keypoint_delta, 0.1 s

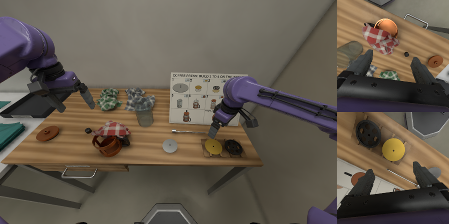R 225 410 302, 0 100 0, -77 0 -64, 94. L -339 280 309, 0 100 0, -98 0 -18, 94. Base. Head 0 45. Camera 1402, 0 71 71, 100 0 0

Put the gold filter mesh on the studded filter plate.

R500502500498500502502500498 B500500500 E501500
